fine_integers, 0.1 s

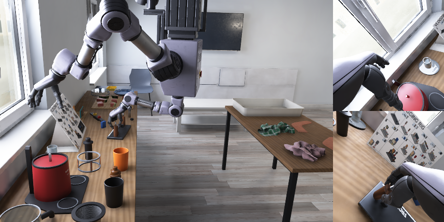R 471 -328 84, 0 -4 -100, 93 36 -2, 22, tips 15 26 124, 22 65 125, 5 63 125, -12 43 56, -28 40 51. L 517 347 406, 0 0 -100, -100 0 0, 96, tips 15 12 123, 26 -105 124, 5 -106 125, -16 -106 122, -40 -102 103. Base. Camera -185 1430 743, 17 -95 -28, -98 -18 3
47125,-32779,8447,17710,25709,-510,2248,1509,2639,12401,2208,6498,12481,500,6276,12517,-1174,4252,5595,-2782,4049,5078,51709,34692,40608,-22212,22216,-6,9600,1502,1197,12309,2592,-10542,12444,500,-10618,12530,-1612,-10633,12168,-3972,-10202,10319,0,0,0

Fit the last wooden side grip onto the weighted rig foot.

47153,-32811,8603,17709,25706,-512,2293,1499,2553,12399,2207,6585,12472,500,6370,12512,-1156,4208,5611,-2763,4060,5079,51703,34697,40616,-22212,22217,-6,9600,1500,1196,12309,2592,-10542,12444,500,-10618,12530,-1612,-10633,12168,-3972,-10202,10319,3,-11,1
